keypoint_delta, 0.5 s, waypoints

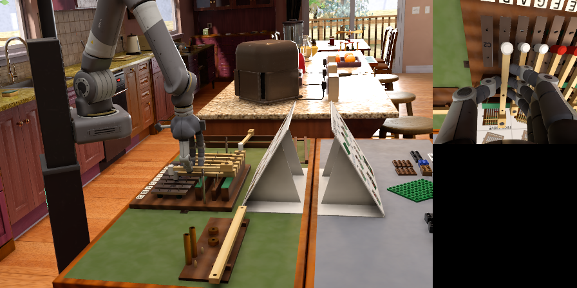R -115 508 1546, 4 100 7, 19 -8 98, 10, tips 0 -18 176, 30 16 178, 0 15 179, -30 15 179. Base. Camera 627, -2 27 96, 100 6 0

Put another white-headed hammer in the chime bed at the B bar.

R500518500503500509499501489t500505498i500498499m500497499r500499500 B500500500
